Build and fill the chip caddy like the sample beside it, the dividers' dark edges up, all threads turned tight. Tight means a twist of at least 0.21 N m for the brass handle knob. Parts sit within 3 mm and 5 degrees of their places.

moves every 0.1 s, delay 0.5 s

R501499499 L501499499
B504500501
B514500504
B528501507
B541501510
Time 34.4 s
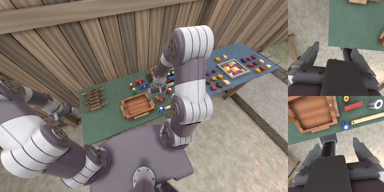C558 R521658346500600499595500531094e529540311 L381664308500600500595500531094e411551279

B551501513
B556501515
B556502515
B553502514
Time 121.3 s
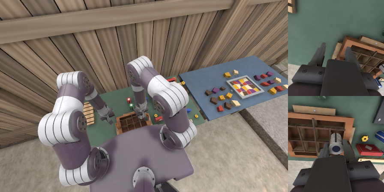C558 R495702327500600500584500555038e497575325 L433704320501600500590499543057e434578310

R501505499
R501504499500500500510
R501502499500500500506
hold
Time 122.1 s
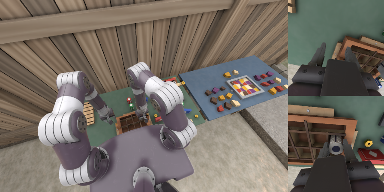C558 R496712327500600500584500555048e495585328 L433704320501600500590499543057e434578310

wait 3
R501492500 L507499505500502500500
R501485500 L513499510500504501500
R501480500 L516499514500505501500
R502479500 L517498515500505500500
R503478500 L517498516500505500500
R503478500 L518498515500505500500
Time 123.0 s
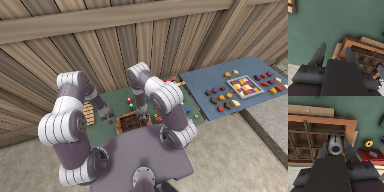C558 R496712327500600500584500555044e495585328 L433704320501600500590499543057e434578310

R506473501500499500500 L522498519500506500500
R513464503500497500500 L530497529500509500500
R523460506500496500506 L537497536500511501500
R533464509500494500500 L541496539501512501500
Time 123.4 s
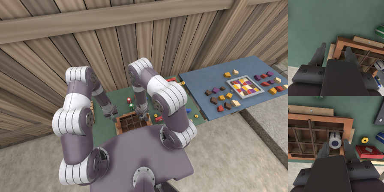C558 R496704327500600500584500554044e496578326 L440704326500600500593500536057e439578316

R541477511500493499508 L542497538501512500500
R546493514500492499500 L540498537500511499500
R548506515500491499500 L533502530500510499500
R547514516500491499500 L521508519501507499500
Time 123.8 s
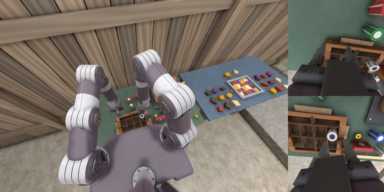C558 R500692328500600500582500557044e503566323 L450704336500600499597500526057e448578320

R547519516500491499500 L511509509
R547520515500492499500 L503505502
R547520514501492499500 L500501500
R546520514501492498500
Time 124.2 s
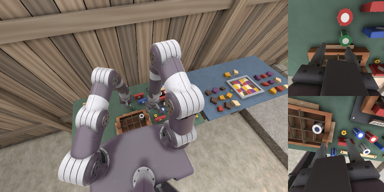C558 R516685333499600500576500565057e517557324 L466703351499600499600501510057e459583320

R545521514501492498500 L499499499500500500500
R543522514500492499500
R536521512500493499500
R523518508
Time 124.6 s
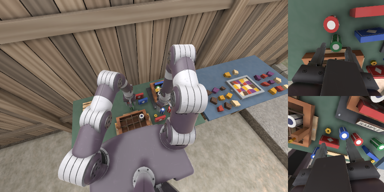C558 R536693339499600499568501574057e534565331 L471706355500600500600500505057e463588321

R511512504501498499500 L499499498
R503505501
R500501500
hold
